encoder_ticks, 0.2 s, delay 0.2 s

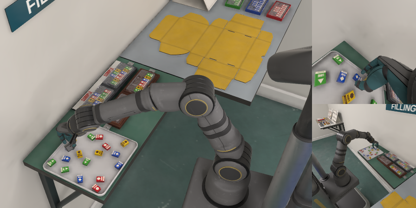R joints -2 21 11 96 -39 37 58, 572 56 829, 0 0 -100, 94 -35 0, 13, tips 13 22 104, 13 58 106, 5 37 62. Torso joints 373. Base. Camera 72 717 1829, 21 -66 -72, -95 -31 1
2023,2288,2171,3140,1599,2468,2712,13,13,22,104,13,58,106,5,37,62,373,0,0,2048

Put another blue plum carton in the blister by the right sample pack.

2015,2302,2161,3150,1582,2449,2734,13,14,22,104,13,58,106,5,36,61,373,0,0,2048
